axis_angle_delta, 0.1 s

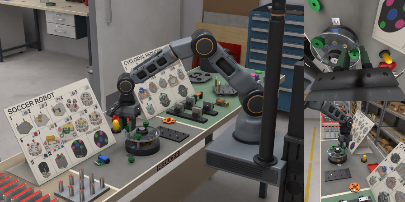R 486 279 94, -1 0 -100, 100 10 -1, 30. Base. Camera -544 1677 899, 51 -78 -37, -84 -54 -2

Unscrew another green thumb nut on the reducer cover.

position: 0.0 0.0 0.0; rotation: -0.01 -0.01 -1.00 29.5
base: 0.0 0.0 0.0
